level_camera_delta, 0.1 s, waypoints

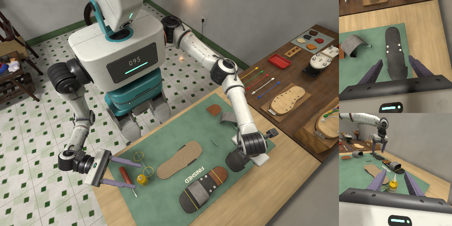R -162 647 125, 95 24 -18, -18 0 -98, 66. L 307 714 235, 30 93 22, 59 0 -81, 95. Base. Camera 781, -4 85 53, 100 5 0

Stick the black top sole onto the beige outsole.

R512528498500500500500 L500500500499501501500 B500500500
